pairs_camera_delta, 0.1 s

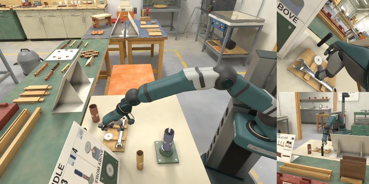R -130 198 784, 2 81 59, -100 -1 4, 29, tips 16 17 107, 16 77 107, 6 44 74. Base. Camera 695, -1 -81 -59

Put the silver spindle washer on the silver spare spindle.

position x=-23 y=+16 z=+20 rotation rx=+0.3 ry=-0.1 rz=+0.4 grip=+1 thumb thumb_x=+0 thumb_y=-1 thumb_z=+0 index index_x=+0 index_y=+0 index_z=+0 middle middle_x=+0 middle_y=+0 middle_z=+0 | base forward=+0 left=+0 turn_left=+0.0
